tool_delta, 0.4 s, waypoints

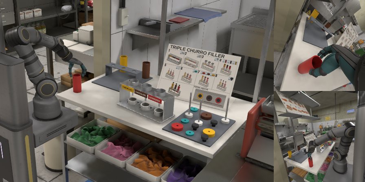R -311 788 1947, 0 100 0, 94 0 35, 52, tips 13 7 105, 18 72 105, 4 71 105. Base. Camera 890, 1 41 91, 100 -3 0

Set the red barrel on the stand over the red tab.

R499499512500500500476t501513499i500491499m500494499 B500500500
